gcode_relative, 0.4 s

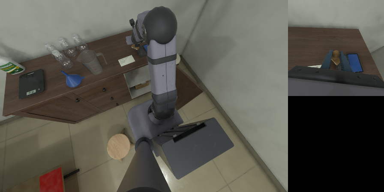R 644 -88 882, 71 -15 -69, -20 -98 1, 30. Camera -8 125 1431, 34 -15 -93, -41 -91 0

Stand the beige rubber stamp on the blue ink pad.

G91 G1 X-13.0 Y-52.9 Z5.2 A0.4 B0.5 C-15.4 S0.5
